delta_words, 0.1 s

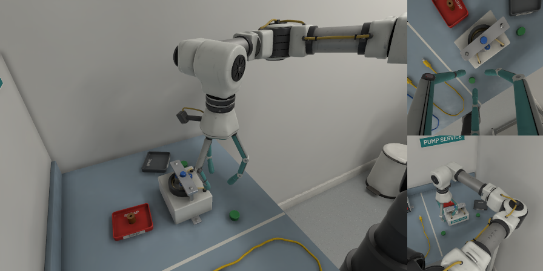R 32 424 434, -1 100 0, 66 1 75, 55, tips 0 -33 199, 29 17 200, -29 17 200. Base. Camera 550, 0 56 83, 100 0 0

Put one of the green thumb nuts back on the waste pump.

R right 36 down 24 near 18 ccw 12 close 1t500500500i500500500m500500500 B500500500
